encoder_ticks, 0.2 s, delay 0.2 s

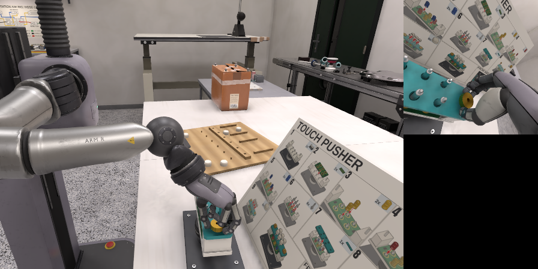R joints 100 105 79 114 -118 -61 44, 411 -457 864, 1 0 -100, 88 -48 1, 21, tips 6 22 103, 21 55 104, 4 58 106, -9 36 47. Torso joints 683. Base. Camera 300 -837 1220, 18 90 -39, 98 -19 2
3188,3247,2945,3341,710,1359,2547,21,6,22,103,21,55,104,4,58,106,-9,36,47,683,0,0,2048

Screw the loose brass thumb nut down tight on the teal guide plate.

3188,3244,2946,3338,711,1349,2547,34,10,17,104,20,63,105,4,63,106,-9,34,52,683,0,0,2048
